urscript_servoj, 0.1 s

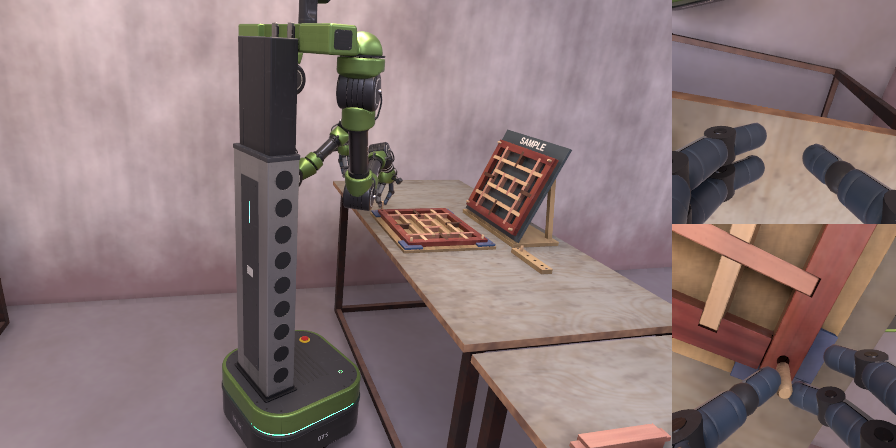R joints -38 11 101 -18 -77 -149, 491 65 60, -4 4 -100, -99 -12 3, 15, tips 0 -11 145, 12 34 147, -12 9 145. L joints -2 -4 132 -41 -103 -121, 440 286 145, 14 3 -99, 28 96 7, 23, tips 0 21 145, 12 -20 147, -12 -19 146. Torso joints 626. Base. Camera -869 -1398 677, 57 75 -34, 81 -59 5
servoj([-0.6599, 0.1873, 1.7626, -0.3057, -1.3509, -2.6092]) # right
rq_move(225) # right
set_thumb([0.000, -0.011, 0.145]) # right
set_index([0.012, 0.034, 0.147]) # right
set_middle([-0.012, 0.009, 0.145]) # right
servoj([-0.0280, -0.0633, 2.3026, -0.7220, -1.8018, -2.1167]) # left
rq_move(208) # left
set_thumb([0.000, 0.021, 0.145]) # left
set_index([0.012, -0.020, 0.147]) # left
set_middle([-0.012, -0.019, 0.146]) # left
set_torso([0.626])
set_base([0.000, 0.000, 0.0000])

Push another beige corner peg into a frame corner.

servoj([-0.6583, 0.1925, 1.7555, -0.3008, -1.3575, -2.6111]) # right
rq_move(255) # right
set_thumb([0.000, -0.007, 0.144]) # right
set_index([0.012, 0.033, 0.147]) # right
set_middle([-0.012, 0.002, 0.143]) # right
set_thumb([0.000, 0.021, 0.146]) # left
set_index([0.012, -0.019, 0.147]) # left
set_base([0.000, 0.000, 0.0001])
